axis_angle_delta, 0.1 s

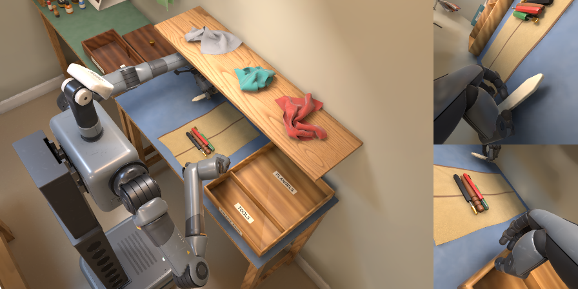R 423 -160 938, 1 -1 -100, 89 46 0, 23, tips 17 27 124, 25 67 125, 6 67 125, -14 67 121. L 694 244 864, 25 -7 -97, 6 100 -5, 8, tips 17 -28 108, 25 -62 109, 6 -44 68, -13 -42 60. Base. Camera -111 -728 2259, 39 42 -82, 78 -62 5

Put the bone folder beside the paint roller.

right position: 0.0 0.0 0.0; thumb: 0.0 0.0 0.0; index: 0.0 0.0 0.0; middle: 0.0 0.0 0.0; ring: 0.0 0.0 0.0
left position: -0.2 -0.1 0.0; rotation: -0.70 -0.13 0.70 0.3; gripper: 0.5; thumb: 0.1 -0.2 -0.1; index: 0.0 0.2 -0.1; middle: 0.0 0.0 -0.1; ring: 0.0 -0.1 -0.1
base: 0.0 0.0 0.0
